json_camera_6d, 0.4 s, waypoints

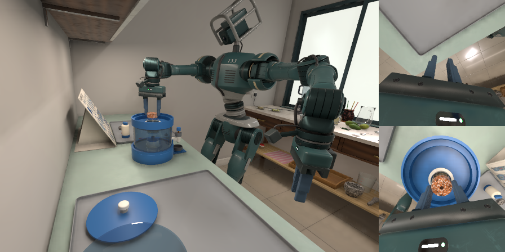R -171 -63 845, -5 96 28, -98 -10 16, 47. L 256 155 429, -6 96 28, 31 -25 92, 25. Base. Camera 407, 6 -96 -28
{"right": {"position": [-0.171, -0.063, 0.845], "rotation": [-0.184, 0.270, -0.945, -0.982, -0.100, 0.162], "gripper": 0.047}, "left": {"position": [0.256, 0.155, 0.429], "rotation": [-0.948, -0.141, 0.285, 0.312, -0.251, 0.916], "gripper": 0.025}, "base": [0.000, 0.000, 0.000]}

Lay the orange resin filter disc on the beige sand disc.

{"right": {"position": [-0.168, -0.055, 0.846], "rotation": [-0.184, 0.277, -0.943, -0.981, -0.105, 0.161], "gripper": 0.038}, "left": {"position": [0.256, 0.155, 0.429], "rotation": [-0.948, -0.141, 0.285, 0.312, -0.250, 0.916], "gripper": 0.025}, "base": [0.000, 0.000, 0.000]}
